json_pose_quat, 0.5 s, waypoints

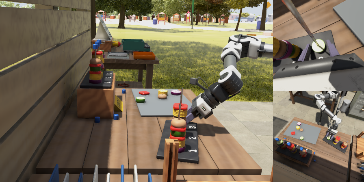R 860 -76 29, 61 -36 -71, -51 -86 0, 53. Base. Camera 1359 780 403, -34 -90 -26, -94 34 3
{"arm": {"position": [0.860, -0.076, 0.029], "rotation": [0.102, 0.891, -0.245, 0.368], "gripper": 0.053}, "base": [0.000, 0.000, 0.000]}

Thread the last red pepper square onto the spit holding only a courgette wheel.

{"arm": {"position": [0.826, -0.065, 0.042], "rotation": [0.103, 0.891, -0.246, 0.367]}}
